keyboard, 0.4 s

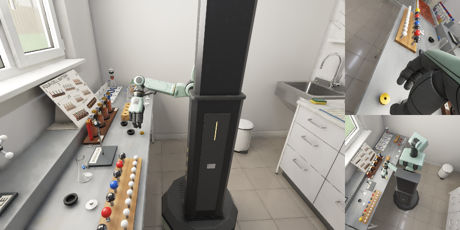R -203 549 1011, 0 100 1, -15 1 -99, 42, tips 20 26 149, 30 87 150, 8 87 150, -13 48 80. Base. Camera 627, 0 44 90, 100 -1 0

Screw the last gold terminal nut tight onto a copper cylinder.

> d9 f10 s2 q2
